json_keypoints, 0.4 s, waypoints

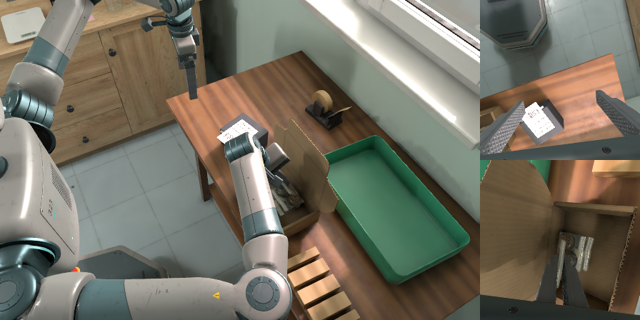R 684 -13 113, 49 9 -87, -85 -16 -50, 9. L 504 330 257, 0 0 -100, 0 100 0, 128. Camera 384 -560 1035, 18 57 -80, 95 -30 0
{"right": {"points": [625.0, -23.7, 217.3, 696.4, -10.3, 120.7, 671.6, -15.1, 106.1]}, "left": {"points": [503.9, 330.5, 376.7, 503.6, 404.4, 256.6, 503.7, 256.4, 256.8]}}

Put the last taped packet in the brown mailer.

{"right": {"points": [639.1, -21.7, 196.4, 707.0, -8.9, 97.8, 690.0, -12.2, 87.7]}, "left": {"points": [503.6, 330.1, 376.8, 503.5, 404.1, 256.8, 503.5, 256.1, 256.9]}}
